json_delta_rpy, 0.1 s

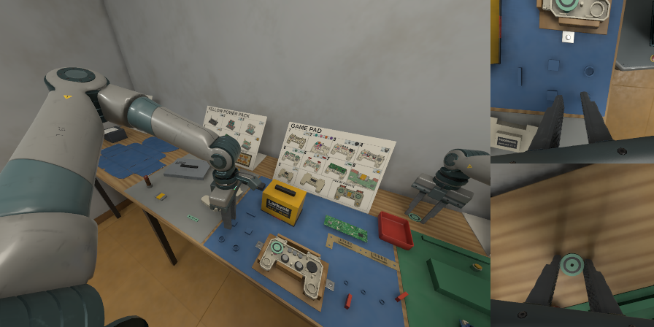R 779 -435 10, 0 0 -100, -56 -83 0, 38. L 438 210 82, 0 -1 -100, -100 -8 0, 28. Base. Camera 138 33 545, 77 31 -56, 38 -93 0

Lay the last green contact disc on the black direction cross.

{"right": {"position": {"x": 0.0, "y": 0.2, "z": 6.0}, "grip": 0.28}, "left": {"position": {"x": 0.1, "y": 22.5, "z": 0.1}, "rotation": {"roll": 0.1, "pitch": 0.0, "yaw": -2.1}}}
